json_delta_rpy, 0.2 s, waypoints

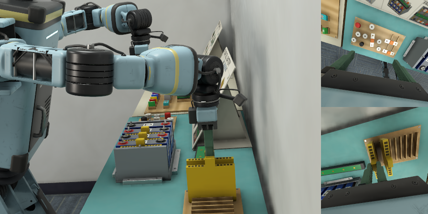R 542 -283 127, 0 0 -100, -11 -99 0, 13. L 375 333 205, 0 1 -100, 0 -100 -1, 110. Base. Camera 440 -1474 572, -1 97 -26, 100 -1 -9

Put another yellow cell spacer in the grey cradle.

{"right": {"position": {"x": -0.5, "y": 0.8, "z": 26.0}, "rotation": {"roll": 0.0, "pitch": -0.1, "yaw": 0.0}, "grip": 0.08}, "left": {"position": {"x": 0.1, "y": 0.3, "z": 0.0}}}
